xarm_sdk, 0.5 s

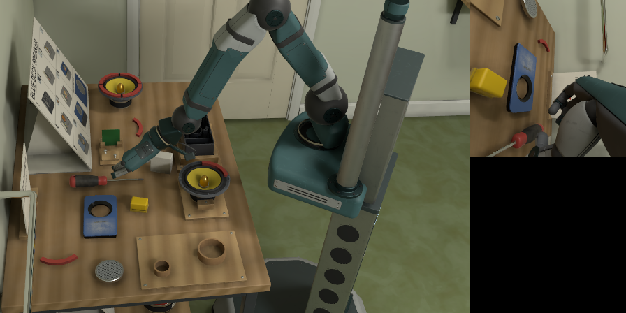R 508 288 85, 58 -17 -80, 30 95 1, 20, tips 17 22 106, 17 71 108, 7 44 74. Base. Camera -159 1464 1278, 23 -74 -64, -92 -37 10
arm.set_servo_cartesian([508.4, 288.3, 85.4, 179.1, 37.0, 162.2])
arm.set_gripper_position(177)
arm.move_thumb(17.0, 22.5, 106.4)
arm.move_index(16.7, 71.3, 107.7)
arm.move_middle(6.5, 43.6, 74.0)
base.move(0.0, 0.0, 0.0)

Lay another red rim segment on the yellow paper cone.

arm.set_servo_cartesian([523.4, 420.5, 64.2, 179.1, 33.6, 169.0])
arm.set_gripper_position(178)
arm.move_thumb(16.5, 22.0, 107.2)
arm.move_index(16.4, 70.8, 107.6)
arm.move_middle(6.5, 43.6, 74.1)
base.move(0.3, 0.0, 0.0)
